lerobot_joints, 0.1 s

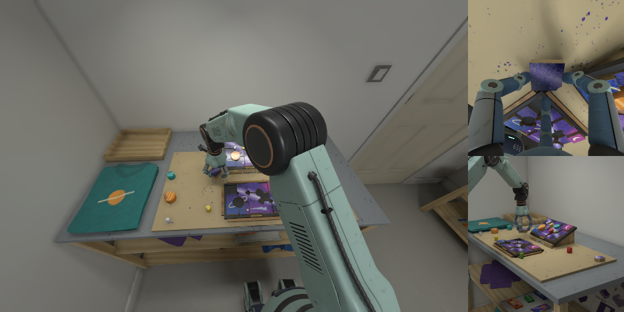R joints -26 38 83 -5 51 99, 505 257 72, 1 0 -100, 36 -93 0, 53, tips 0 -35 147, 31 20 147, -27 16 146. Torso joints 270. Base. Camera 52 205 678, 68 -4 -74, -6 -100 0
{"j1.pos": -26.4, "j2.pos": 38.2, "j3.pos": 82.9, "j4.pos": -5.1, "j5.pos": 51.0, "j6.pos": 98.6, "grip.pos": 37, "thumb_x.pos": 0.0, "thumb_y.pos": -35.5, "thumb_z.pos": 146.7, "index_x.pos": 31.0, "index_y.pos": 20.0, "index_z.pos": 146.6, "middle_x.pos": -27.3, "middle_y.pos": 15.6, "middle_z.pos": 145.6, "t1.pos": 269.5, "forward.pos": 0.0, "left.pos": 0.0, "turn_left.pos": 0.0}

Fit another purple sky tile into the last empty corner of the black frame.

{"j1.pos": -25.6, "j2.pos": 32.1, "j3.pos": 94.8, "j4.pos": -5.3, "j5.pos": 45.7, "j6.pos": 122.7, "grip.pos": 27, "thumb_x.pos": 0.0, "thumb_y.pos": -31.4, "thumb_z.pos": 145.9, "index_x.pos": 27.7, "index_y.pos": 14.9, "index_z.pos": 145.3, "middle_x.pos": -27.0, "middle_y.pos": 15.4, "middle_z.pos": 145.5, "t1.pos": 269.5, "forward.pos": 0.0, "left.pos": 0.2, "turn_left.pos": 0.0}
